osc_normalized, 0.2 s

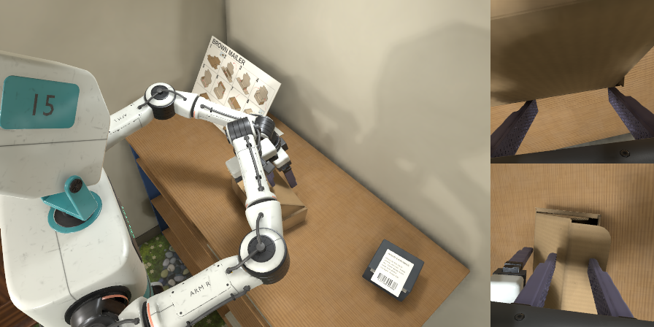R 522 19 173, 26 -1 -97, -97 2 -26, 49. L 666 111 62, 36 -1 -93, 2 100 0, 110. Base. Camera 180 -496 979, 32 58 -75, 87 -49 0

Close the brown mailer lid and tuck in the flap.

[0.000, 0.000, 0.000, 0.000, 0.000, 0.000, 0.23, -0.001, 0.001, -0.003, 0.000, 0.000, 0.000, -0.72, 0.000, 0.000, 0.000]
